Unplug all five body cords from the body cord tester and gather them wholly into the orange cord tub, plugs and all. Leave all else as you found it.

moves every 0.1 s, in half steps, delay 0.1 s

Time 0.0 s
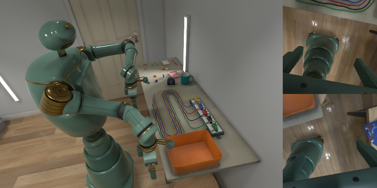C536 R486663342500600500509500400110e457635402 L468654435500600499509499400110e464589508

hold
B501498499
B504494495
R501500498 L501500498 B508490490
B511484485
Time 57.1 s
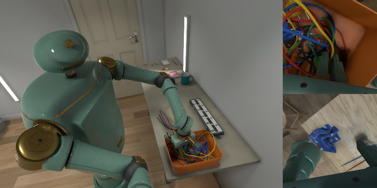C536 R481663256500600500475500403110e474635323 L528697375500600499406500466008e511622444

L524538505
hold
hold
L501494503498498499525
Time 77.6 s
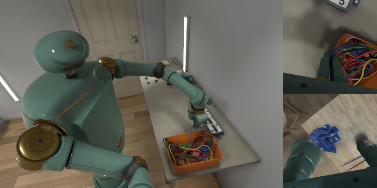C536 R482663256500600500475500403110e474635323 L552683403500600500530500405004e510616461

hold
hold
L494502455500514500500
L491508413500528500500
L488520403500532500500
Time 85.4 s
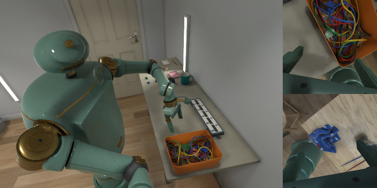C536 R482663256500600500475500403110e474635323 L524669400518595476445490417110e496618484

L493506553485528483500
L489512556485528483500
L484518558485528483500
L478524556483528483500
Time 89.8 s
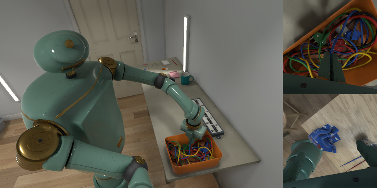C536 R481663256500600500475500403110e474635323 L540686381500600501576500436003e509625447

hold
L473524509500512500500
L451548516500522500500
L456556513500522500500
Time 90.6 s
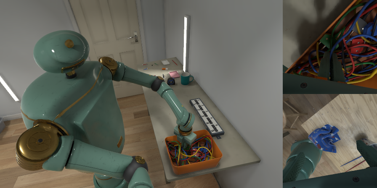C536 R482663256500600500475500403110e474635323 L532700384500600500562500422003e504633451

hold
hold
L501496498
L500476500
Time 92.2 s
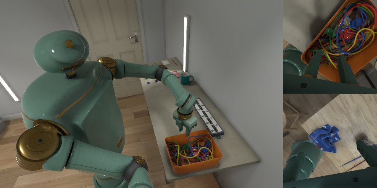C536 R482663256500600500475500403110e474635323 L531670384500600500558500419034e512616454

hold
L513496499498480499500e500502496
L527496497498460499500e502500490
L525512497500458500500
L520528497500466500500
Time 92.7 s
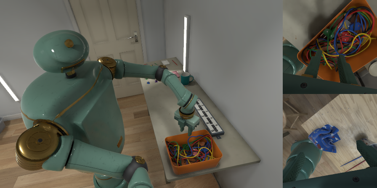C536 R482663256500600500475500403110e474635323 L534669384500600500570500429034e512616453

L513546499500480500500
L504558500
L500564500
L497562501499502497466
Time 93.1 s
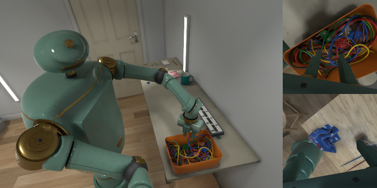C536 R482663256500600500475500403110e474635323 L537679383499600500581501441034e511621451

L497538501
hold
L500500500500500500500
hold
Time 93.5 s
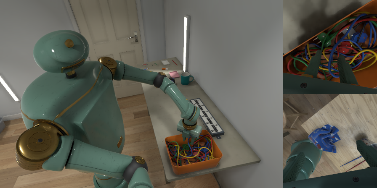C536 R482663256500600500475500403110e474635323 L537688383500600500581500441034e508626450

hold
hold
hold
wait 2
L503506497500526500500
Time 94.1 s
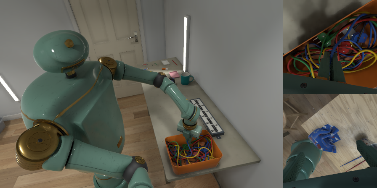C536 R482663256500600500475500403110e474635323 L537688383500600500581500441004e508626450

L508514495500552500500
L508516495500560500500
L508516495500560500500
L510516495500560500500
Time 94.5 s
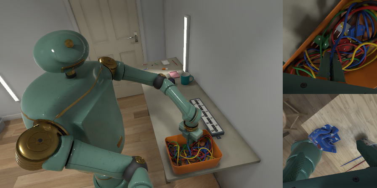C536 R482663256500600500475500403110e474635323 L538691382500600500558500419004e508627448

L508516495500560500500
L508516495500560500500
L508518495500560500500
L506518496500560500500
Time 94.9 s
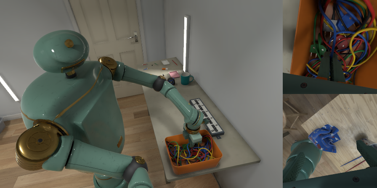C536 R482663256500600500475500403110e474635323 L540694381500600500515500401004e507629445

L505516498500560500500
L503516497500562500500
L503518497500562500500
L503520497500560500500
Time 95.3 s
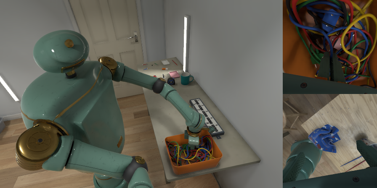C536 R482663256500600500475500403110e474635323 L542698380500600500468500405004e507631443

L503518497500560500500
L503518497500560500500
L503516497500556500526
L503510499500534500500
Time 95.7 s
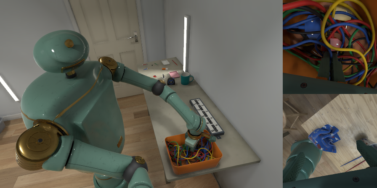C536 R482663256500600500475500403110e474635323 L543703379499600500429500430004e506632440

L500504500498512499500
hold
L497496501500498500508
L498476499
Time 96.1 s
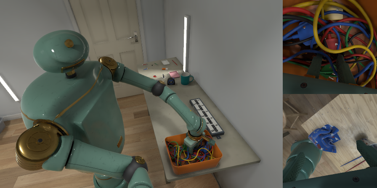C536 R482663256500600500475500403110e474635323 L543704379500600499419499442029e505633440

L500454500500500500508
L500434500
L498424499
L500416500
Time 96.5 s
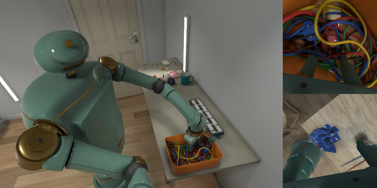C536 R482663256500600500475500403110e474635323 L543695379500600499419499442045e507629442

L500412500
L500412500
L498418499
L497448501
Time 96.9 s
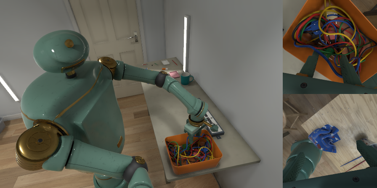C536 R482663256500600500475500403110e474635323 L543676379500600499419500442045e512620445

hold
L500498500
hold
hold
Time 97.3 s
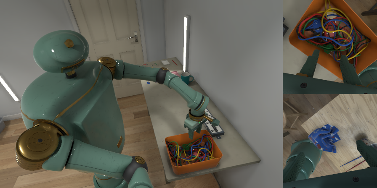C536 R482663256500600500475500403110e474635323 L543670379500600499419499442045e513617446

hold
hold
L483498472500524500491
L467500447500546500500
L468522449501542498500
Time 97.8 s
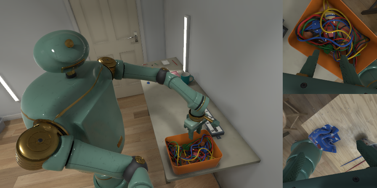C536 R482663256500600500475500403110e474635323 L542670377499600499415499448038e513617444

L477546465501528498500
L487566484500514500500
L497570497500504500464
L498546499
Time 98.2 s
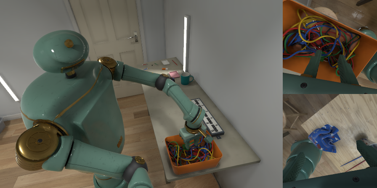C536 R481663256500600500475500403110e474635323 L536679369500600500405500469036e511623437

hold
hold
hold
hold
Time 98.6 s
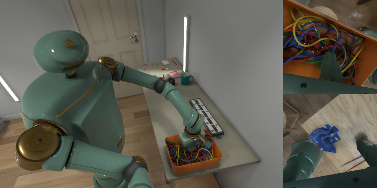C536 R481663256500600500475500403110e474635323 L536685368500600500405500469000e509626436

L500500496500500500540
L499500491500500500540
L500498494500500500540
L501498498500500500519
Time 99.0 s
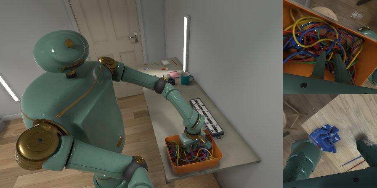C536 R482663256500600500475500403110e474635323 L536685368500600500405500469033e509626435

hold
hold
L497506501
L497510501500500500460
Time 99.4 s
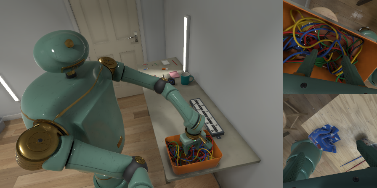C536 R482663256500600500475500403110e474635323 L536685367500600500405500469052e509626435

L500506500500500500460
L500502500500500500460
L500500500500500500480
hold
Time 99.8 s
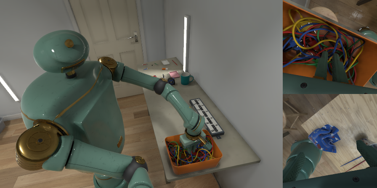C536 R482663256500600500475500403110e474635323 L536686367500600500405500469003e509627435

hold
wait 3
L489528506498476499500
L480556512498452499500
L478564513500444500500
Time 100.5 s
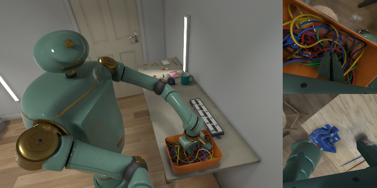C536 R482663256500600500475500403110e474635323 L535691368500600500410500457003e508628435

L480556512500444500500
L484544509501444498500
L489530506501444498500
L492518503498444499500
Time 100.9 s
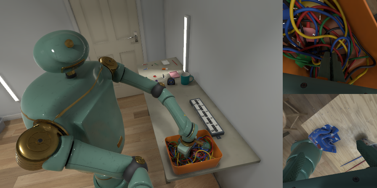C536 R482663256500600500475500403110e474635323 L531702370500600500436500423003e505634437

L494512504498444499500
L495510502500444500500
L495508502500444500500
L497508503500444500500
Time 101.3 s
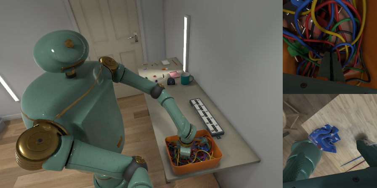C536 R481663256500600500475500403110e474635323 L530705371500600500475500403003e503636437

L497508503500444500500
L497506503500444500500
L497506503500444500500
L497508501500444500500
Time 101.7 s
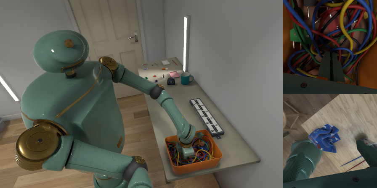C536 R481663256500600500475500403110e474635323 L530705371500600500518500402003e503637438

L497508501500442500500
L497508503500444500500
L497508501500448500527
L497508501500468500500
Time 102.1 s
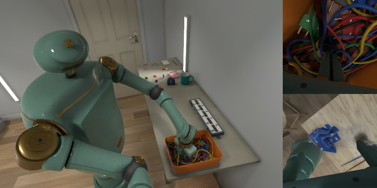C536 R481663256500600500475500403110e474635323 L530706371500600500554500416003e502638438

hold
L499504502500498500500
L499500502500500500506
L497480501
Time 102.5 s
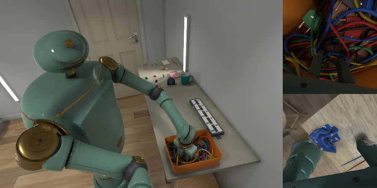C536 R481663256500600500475500403110e474635323 L530707371500600500566500425033e501639437

L499454502500500500507
L499434502
L497422501
L501412498
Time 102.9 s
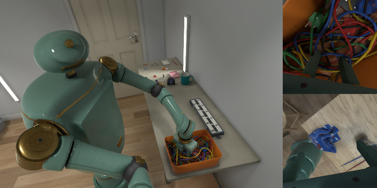C536 R482663256500600500475500403110e474635323 L529696372501600500566499425040e504635440

L501404498
L500398500
L500406500
L500442500
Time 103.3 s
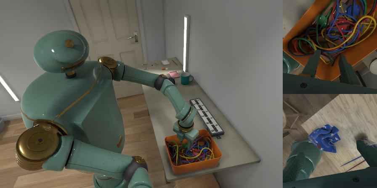C536 R482663256500600500475500403110e474635323 L530675372501600500566499425040e510625442

hold
hold
L498498499
hold
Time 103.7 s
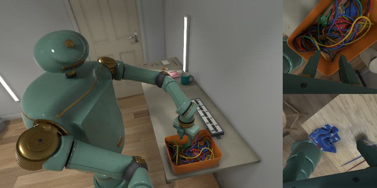C536 R482663256500600500475500403110e474635323 L529670371500600500566500425040e512620442

L499498504500504500540
L498498521498514493540
L496498537496526488540e487518546
L495498545497530486535
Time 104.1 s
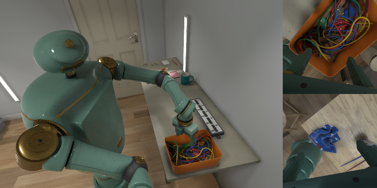C536 R482663256500600500475500403110e474635323 L529670374504600499560497420083e512621445

L495498545497530486500
L494498543497532486500
L494498543498532484500
L494498545498530484500
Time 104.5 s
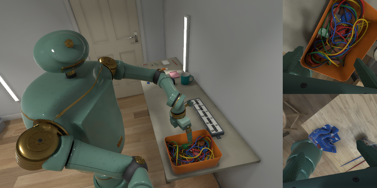C536 R482663256500600500475500403110e474635323 L529669384515599493537488408110e507624457

L494498545497530486500
L494498543497532486500
L495498541497532486500
L494498543497530486500
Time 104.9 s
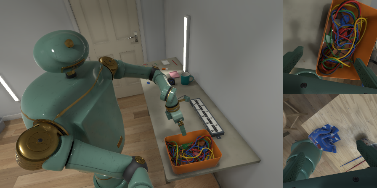C536 R482663256500600500475500403110e474635323 L528669394524596486512482402110e501626471

L494498543497530486500
L493500540497530486500
L493502540497532486500
L492502538495532485500
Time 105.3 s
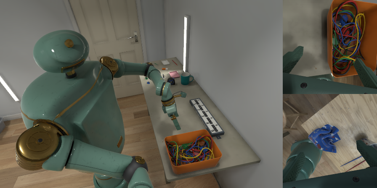C536 R482663256500600500475500403110e474635323 L527669403530592476487480403110e492624485

L491504535495530485500
L489506534497532486500
L490506532497532486500
L488508536496530483500
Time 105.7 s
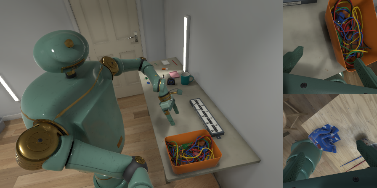C536 R481663256500600500475500403110e474635323 L525670411533588466461479410110e482619497

L486512537496530483500
L484514537497532486500
L483518534497532486500
L481520531495532485500
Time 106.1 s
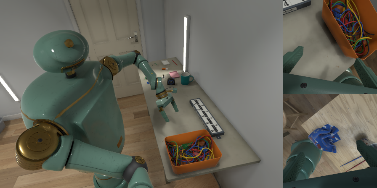C536 R481663256500600500475500403110e474635323 L522673419534582455439483423110e472609506

L482522530495532485500
L480524529495532485500
L478524528497530486500
L479524526497532486500
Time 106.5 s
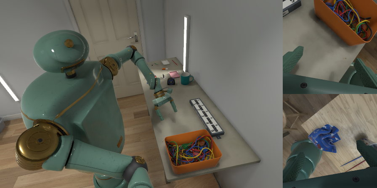C536 R481663256500600500475500403110e474635323 L518678426531577444420489441110e467601510

L479524526495532485500
L482522525497528486500
L484520524498526489500
L487516517497520490500
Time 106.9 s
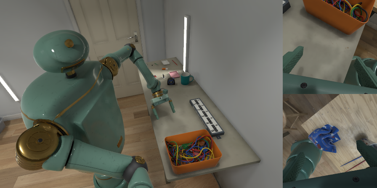C536 R481663256500600500475500403110e474635323 L514683432526572436408497460110e464597511

L493508508498510493500
hold
L500498500
hold
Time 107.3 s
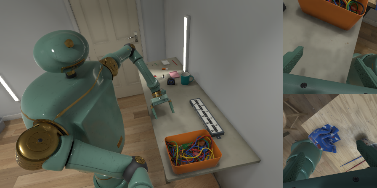C536 R481663256500600500475500403110e474635323 L512685434524571434406500466110e464597512

hold
hold
hold
hold
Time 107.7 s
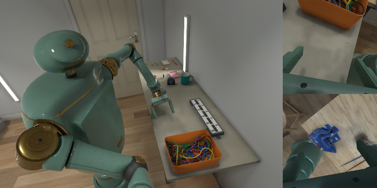C536 R482663256500600500475500403110e474635323 L513685434524571434406500466110e464597512

hold
hold
hold
hold
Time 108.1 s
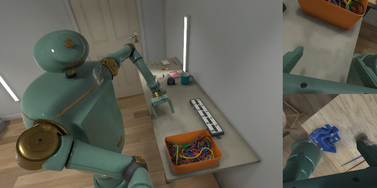C536 R481663256500600500475500403110e474635323 L513685434524571434406500466110e464597512

done
